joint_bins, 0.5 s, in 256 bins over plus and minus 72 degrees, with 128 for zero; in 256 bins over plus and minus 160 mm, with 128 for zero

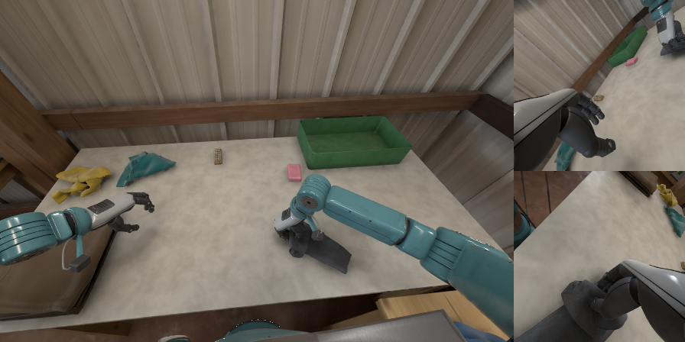R joints 34 34 -56 102 47 -80 -17, 371 -166 27, -15 -39 -91, 32 85 -42, 4, tips 17 40 123, 22 59 125, 3 59 125. L joints 68 77 -97 118 33 -16 41, 435 264 143, 21 -15 -97, -79 56 -26, 41, tips 15 -19 125, 21 -74 125, 4 -74 125. Torso joints 379. Base. Head -8 48. Camera 123 -11 634, 66 -9 -74, -14 -99 0

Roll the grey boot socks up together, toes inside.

118 141 138 138 139 148 120 0 128 128 128 128 128 128 128 128 128 128 128 128 128 128 128 128 107 128 128 128 128 128 128 128 128 128 128 128 128 128 128 128
